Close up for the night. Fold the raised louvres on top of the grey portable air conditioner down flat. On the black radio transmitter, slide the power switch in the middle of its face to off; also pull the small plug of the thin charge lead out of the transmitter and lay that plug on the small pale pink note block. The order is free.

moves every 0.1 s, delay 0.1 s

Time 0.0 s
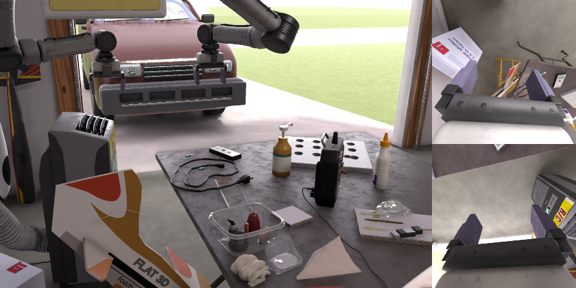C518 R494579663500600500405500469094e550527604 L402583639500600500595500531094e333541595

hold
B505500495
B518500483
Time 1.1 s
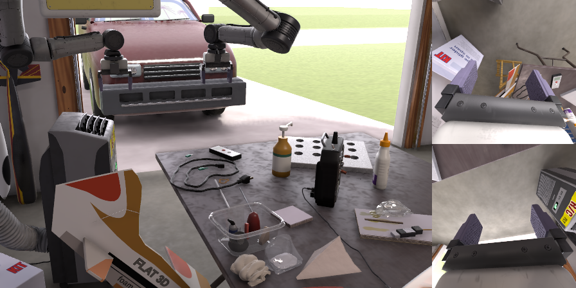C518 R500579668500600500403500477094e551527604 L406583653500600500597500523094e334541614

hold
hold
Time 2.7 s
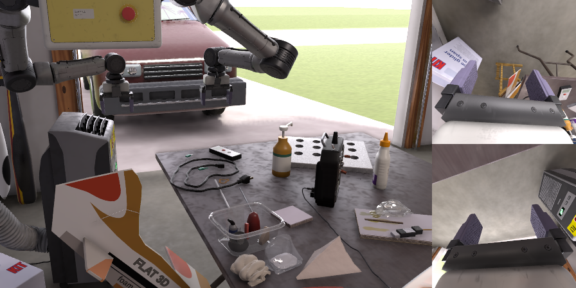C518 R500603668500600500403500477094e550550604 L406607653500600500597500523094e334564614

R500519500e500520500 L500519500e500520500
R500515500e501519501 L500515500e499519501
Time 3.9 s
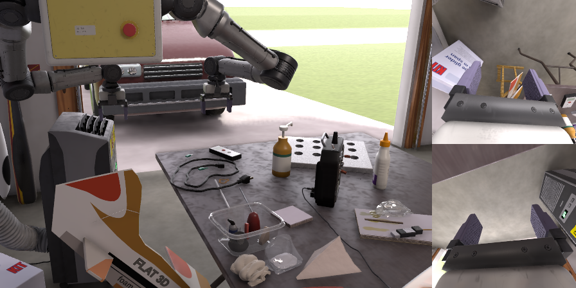C518 R500609668500600500403500477094e551557604 L397614660500600500598500521072e329568615

L451501539500503500460
L449501542500503500460
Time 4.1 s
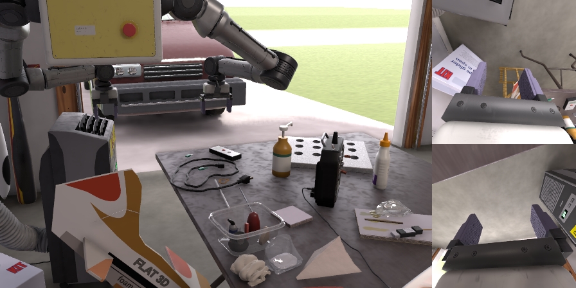C518 R500609668500600500403500477094e551557604 L387614668500600500598500519054e324565616

L450501540500503500460
L454501536500502500460
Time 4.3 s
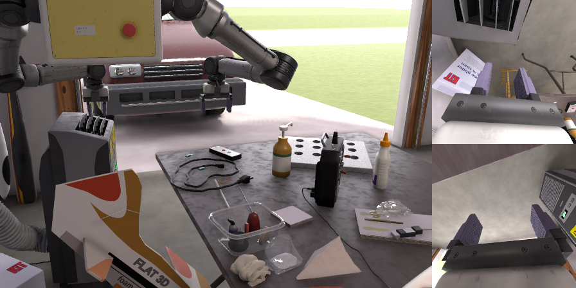C518 R500609668500600500403500477094e551557604 L378614675500600499598500517040e322563616

L461501531501502500464e492485508
L472501522
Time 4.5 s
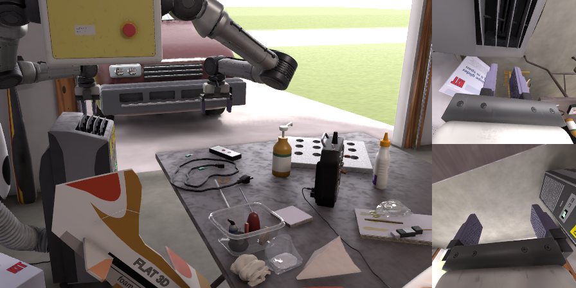C518 R500609668500600500403500477094e551557604 L367614684500600500599500515018e319559618

L483500514
L493500506
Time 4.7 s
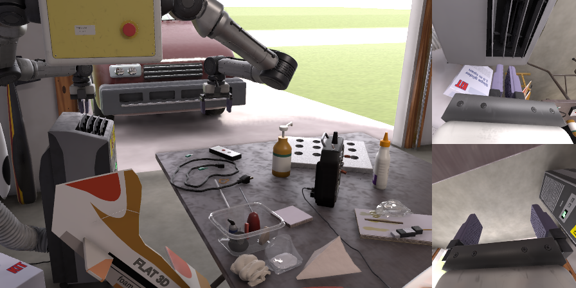C518 R500609669500600500403500477094e551557604 L364614687500600500599500515004e319557619

hold
hold
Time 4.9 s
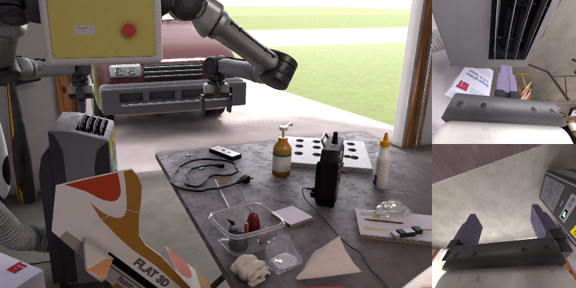C518 R500609668500600500403500477094e551557604 L363614688500600500599500515000e319557619

hold
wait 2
L496502504
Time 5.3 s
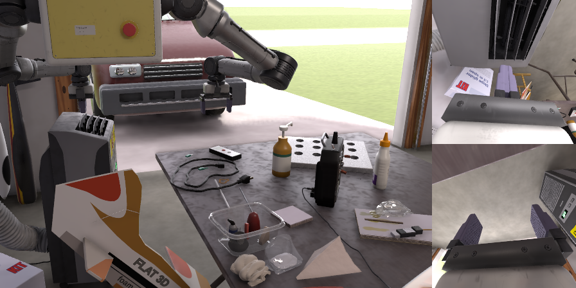C518 R500609668500600500403500477094e551557604 L363614688500600500599500515000e319557619

L492505510
L485508518
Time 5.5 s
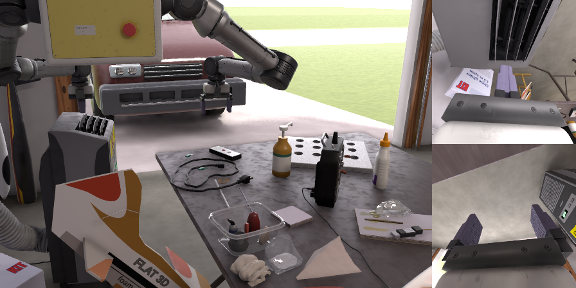C518 R500609668500600500403500477094e551557604 L361615689500600500599500515000e319557620

L480511523
L476513526
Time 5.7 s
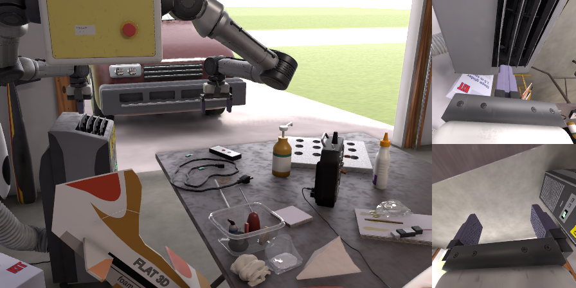C518 R500609668500600500403500477094e551557604 L357618694500600500599500515000e321556622

L477514527
L481515523
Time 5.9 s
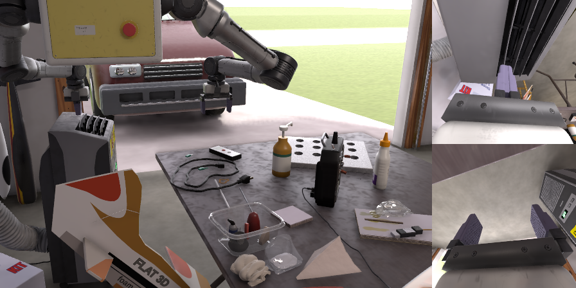C518 R500609668500600500403500477094e551557604 L352621700500600500599500515000e325555625

L487517517
L494518509
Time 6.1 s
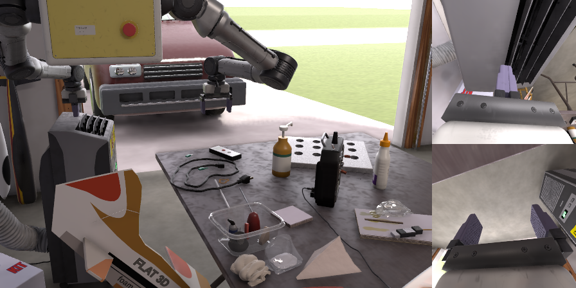C518 R500609669500600500403500477094e551557604 L349624704500600500599500515000e330554628

L501518504
L506514501
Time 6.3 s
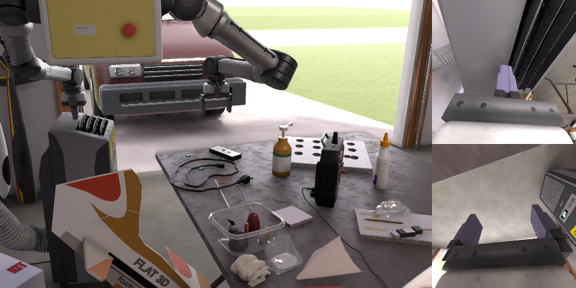C518 R500609669500600500403500477094e551557604 L349627705500600500599500515000e332554629

L508508501
L509503502
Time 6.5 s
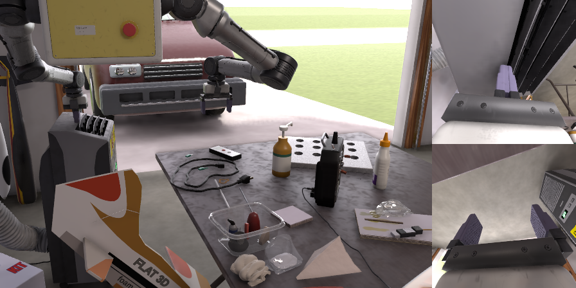C518 R500609668500600500403500477094e551557604 L351630705500600500599500515000e336555629

L510502502
L512502502500501500500
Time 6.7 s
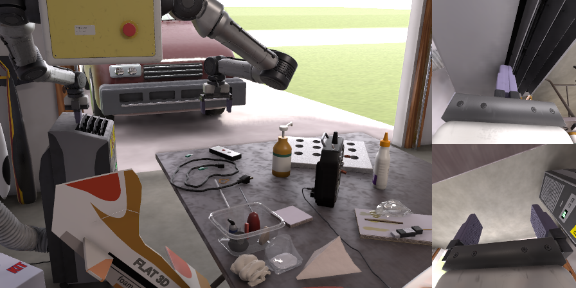C518 R500609668500600500403500477094e551557604 L352630705500600500599500515000e337555630

L512502502
L509502501
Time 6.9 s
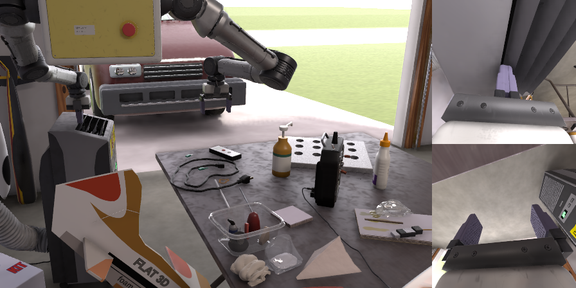C518 R500609669500600500403500477094e551557604 L353630705499600500599501514000e339555630

hold
hold
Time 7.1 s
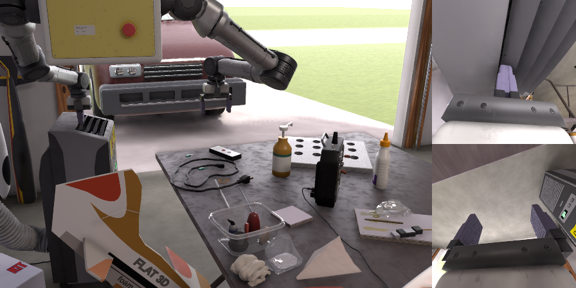C518 R500609668500600500403500477094e551557604 L353630705499600500599501515000e339555631

hold
R498497504500496500460 L505494501
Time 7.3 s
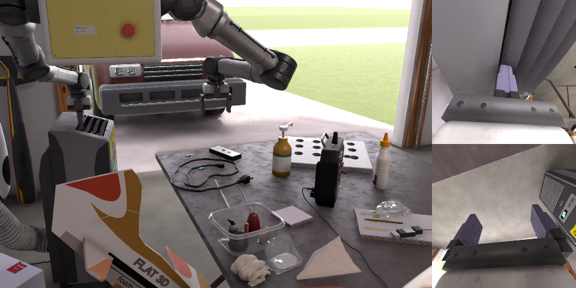C518 R500609668500600500403500477094e551557604 L353630705499600500599501515000e339555631

R493493509500490500460 L505486500500501499521
R485486518500482500460 L509476497500504499500
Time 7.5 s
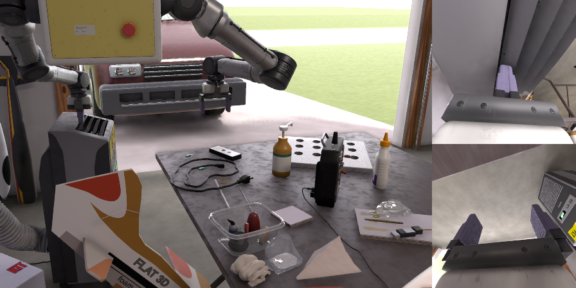C518 R499608670500600500404500470094e550557607 L355628705500600500599500514000e337555630

R477481525500474500500 L513469492500509500500e475494495
R471478529500469500500 L526465486500516500500
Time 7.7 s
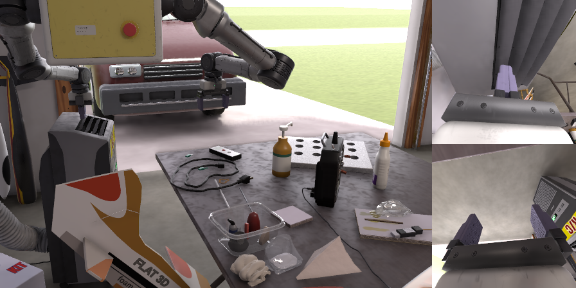C518 R494604675500600500411500453085e547558613 L358621704500600500600500508000e332554629

R470477531500467500460 L541464482500521500500
R471476532500466500460 L550465479500524499500
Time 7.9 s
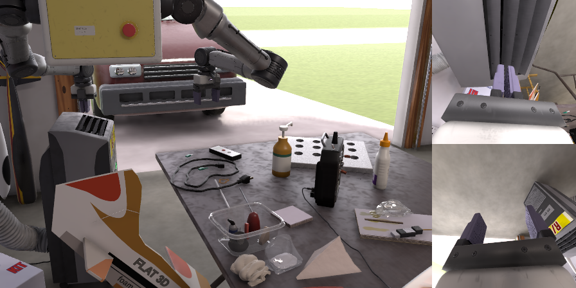C518 R489600680500600500421500438071e545558617 L363616701500600500600500497010e330553629

R471476532500466500460 L551465478499526500500
R469476531500466500460 L550464478499526500500
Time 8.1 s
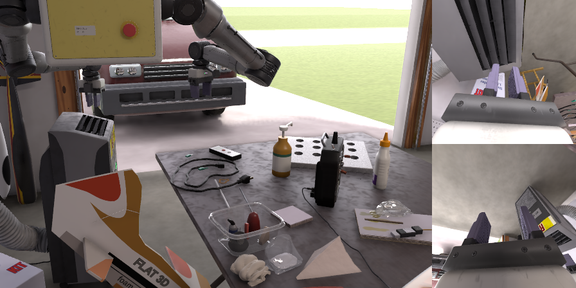C518 R483595687500600500439500421054e540559625 L374608697500600501598500480021e329552629

R469477531500466500460 L551463478499526500500
R470477531500465500460e476483538 L552464477500526500500e513487513
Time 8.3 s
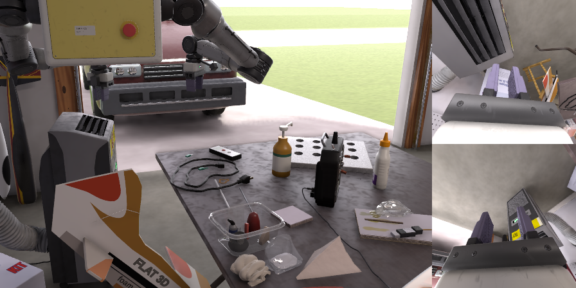C518 R475589695500600500467500406039e531557638 L387599691500600500590500457021e331550631

R470476531500466501500e476479537 L552464478500526500500
R471475532501466501500 L551464478499526500500
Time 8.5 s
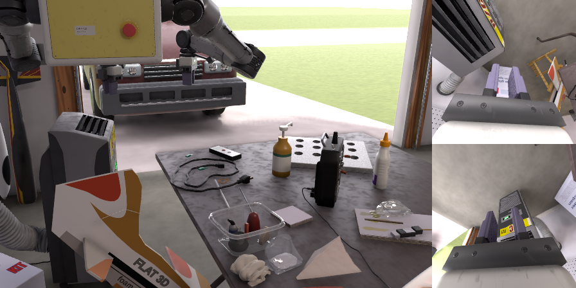C518 R469584702500600499491499400021e526552646 L397591686499600501581501441021e334547634

R470477531500466500500e472479533 L550464479499526499500
R472478529500468500500e474475531 L544468480499523499500
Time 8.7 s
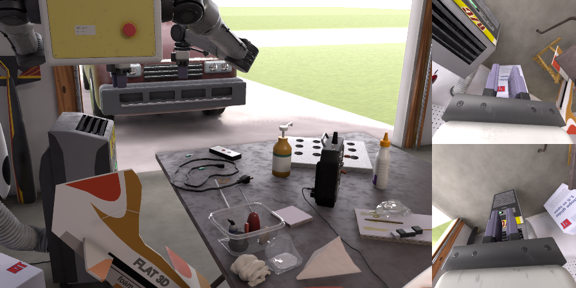C518 R462579708500600499517499401005e520548653 L408583681500600500568500427021e339544637

R474479527500471500500e475478526 L538472483500519500500
R481485520501478500500 L528480488500514500500
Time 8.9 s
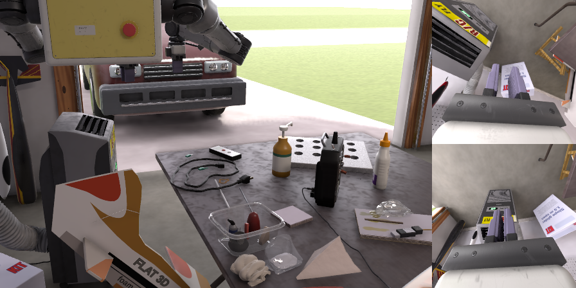C518 R457574714500600499538499407005e514543659 L416577678500600500556500417021e344541640

R488491512501486500500 L517488492500509500500
R495496505500493500500 L507495496
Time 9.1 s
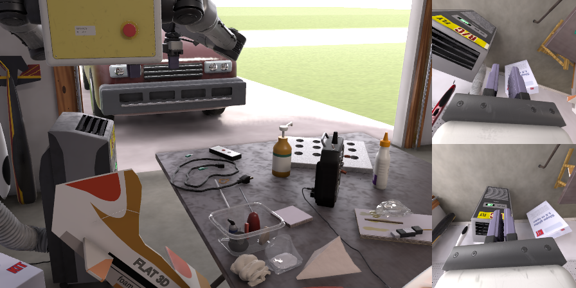C518 R454572717500600500548500412005e511541661 L420574676500600500550500414021e347539641

hold
hold
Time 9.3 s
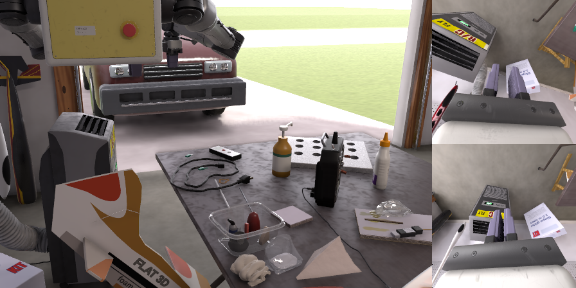C518 R453572718500600500550499413005e511541662 L421574675500600500550500413021e348539641

R500500500
hold
B496500495
B488499485
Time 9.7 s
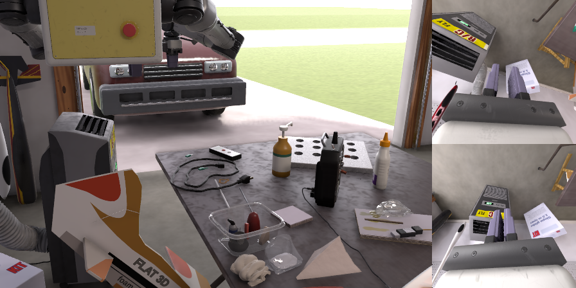C518 R454572718500600500550500413005e511541661 L421574676500600500550500413021e348539641

B480498473
R503501497500500500500 B471497463
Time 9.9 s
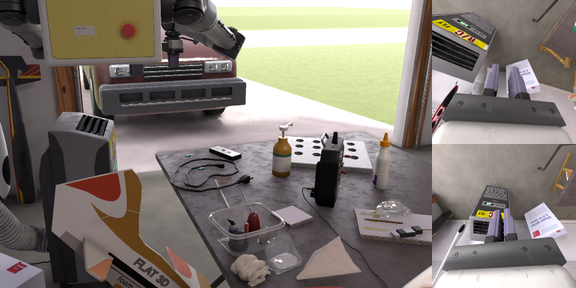C518 R456571716500600500548500412005e513541658 L423574675500600501548501412021e349539641

B463496453
B456493445
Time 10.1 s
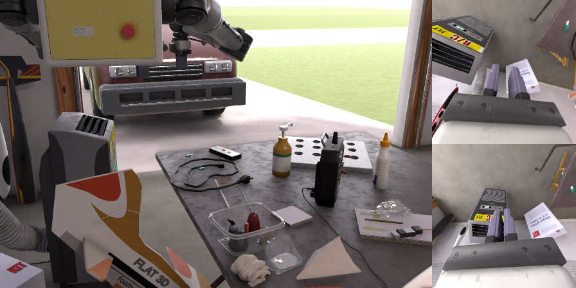C518 R467571708500600500543500410005e520541648 L431574668500600500544500410021e356539639

B450490437
B445487430
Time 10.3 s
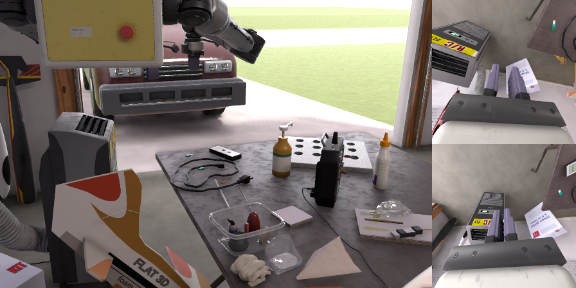C518 R481571696500600500536500407005e530541631 L443574659500600500536500407021e366539635

B441483424
B439478421
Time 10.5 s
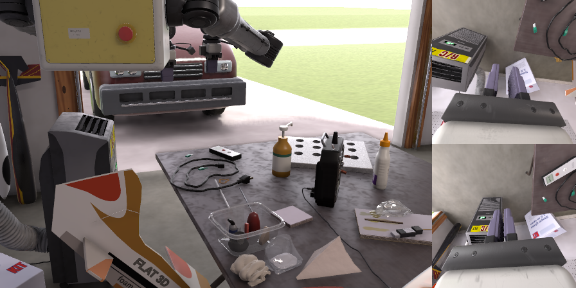C518 R506571673500600500524500403005e549541596 L463574641500600500524500403021e387539626

B439474420
B440471419
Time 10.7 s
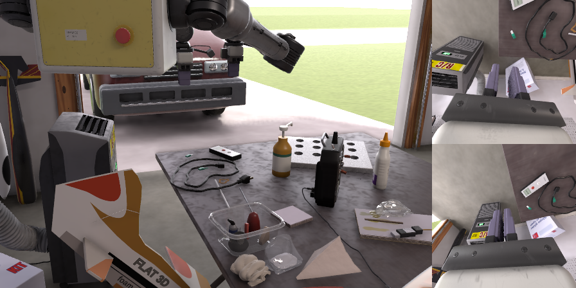C518 R527572649500600500512500401005e561541568 L480574623500600500512500401021e404539618

B442468420
B446465422
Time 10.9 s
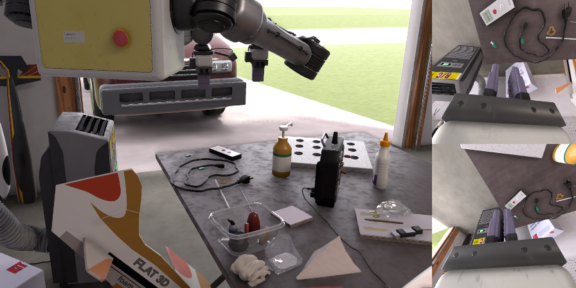C518 R542571631500600500503500400005e566541554 L493574609500600500503500400021e412539613

B452464427
B458465432
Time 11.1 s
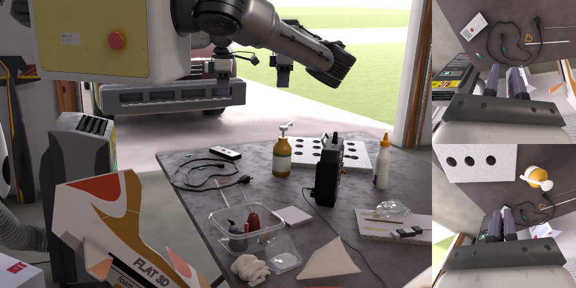C518 R560572604500600500491500400005e575541526 L509574588500600500492500400021e429539602

B464467439
B471470446
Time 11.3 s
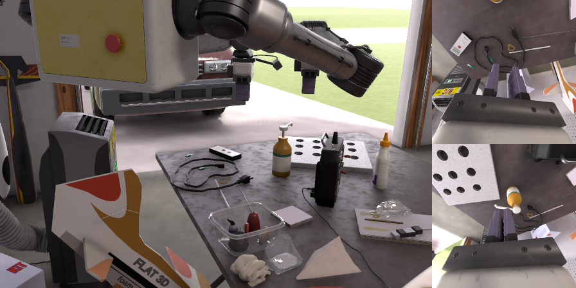C518 R578571575500600500479500402005e584541490 L526574565500600500479500402021e451539587

B477474456
B483480466
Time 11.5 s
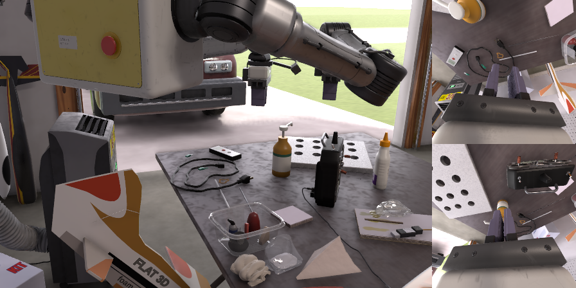C518 R588572556500600500472500404005e587541473 L535574551500600500472500404021e461539579

B489486476
B495492487
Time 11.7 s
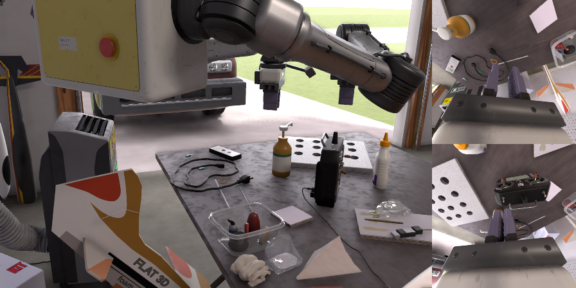C518 R592571547500600500468500405005e588541468 L539574544500600500468500405021e465539576

hold
hold
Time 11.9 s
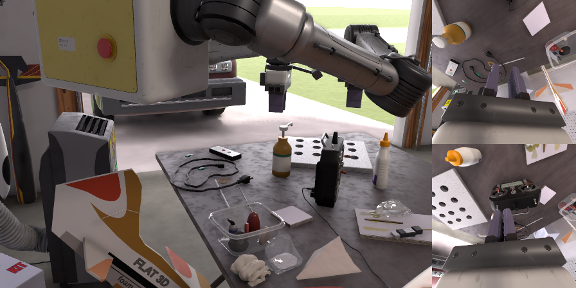C518 R595572542500600500466500406005e589541462 L542574539500600500466500406021e468539574

hold
hold
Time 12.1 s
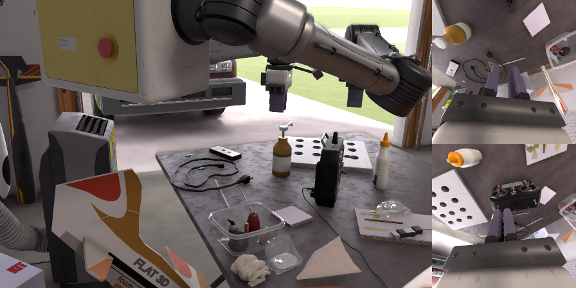C518 R595572543500600500466500406005e589541463 L541574540500600500466500406021e468539574

hold
hold
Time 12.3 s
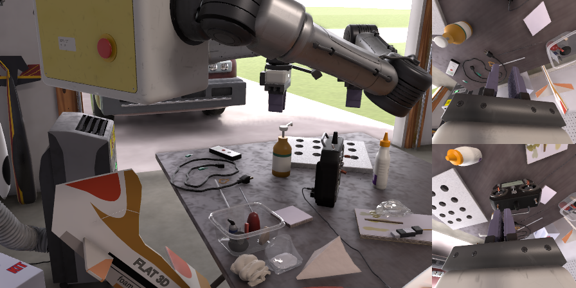C518 R595572542500600500466500406005e589541463 L541574540500600500466500406021e468539574

hold
R501505498501500502500
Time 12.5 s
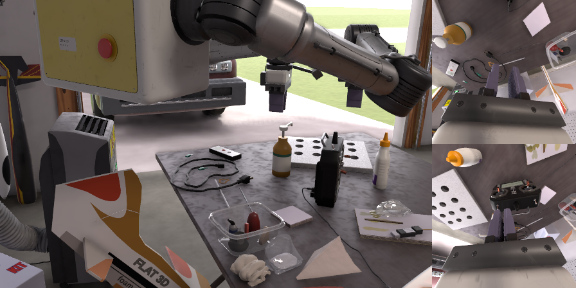C518 R595572542500600500466500406005e589541462 L541574540500600500466500406021e468539574

R502510495501500504500
R504520491502500507500
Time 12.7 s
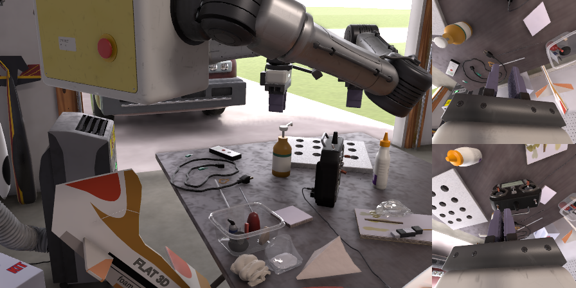C518 R595573542498600501466500406005e589542461 L541574540500600500466500406021e468539574

R505530488504500510500
R507538484505501513500
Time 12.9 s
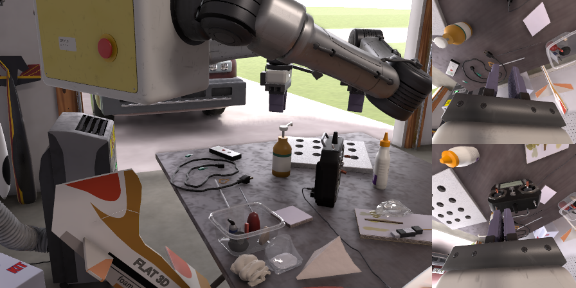C518 R596578540492600502466500406005e589545457 L542574540500600500466500406021e468539574

R508541483506501515500
R507543486506500515500
